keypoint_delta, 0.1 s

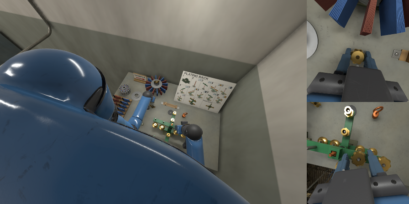R 184 707 185, -2 94 34, 100 0 5, 48. L -22 889 499, 10 94 33, 95 1 -31, 36. Base. Camera 1751, 0 88 48, 100 0 0

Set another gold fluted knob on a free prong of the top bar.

R500490499 L500490500490500504511501497
